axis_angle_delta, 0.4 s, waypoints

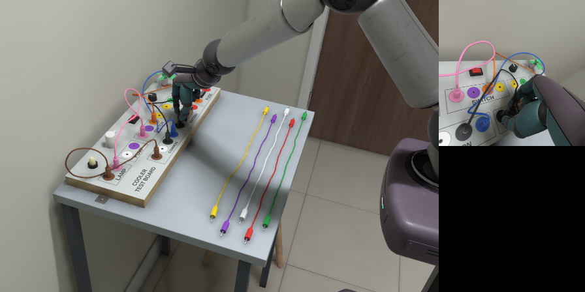R 654 -112 884, 10 10 -99, 71 -71 0, 8, tips 15 30 124, 15 63 125, 7 44 74, -10 41 63, -22 40 57. Base. Camera 288 787 1534, 22 -76 -61, -94 -32 7

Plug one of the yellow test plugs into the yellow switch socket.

position: -0.3 0.1 1.6; rotation: 0.82 -0.56 -0.06 0.4; gripper: 0.8; thumb: 0.0 0.0 0.0; index: 0.0 0.1 0.0; middle: 0.0 0.0 0.0; ring: 0.0 0.0 0.2; little: 0.0 0.0 0.1
base: -0.1 0.0 0.0
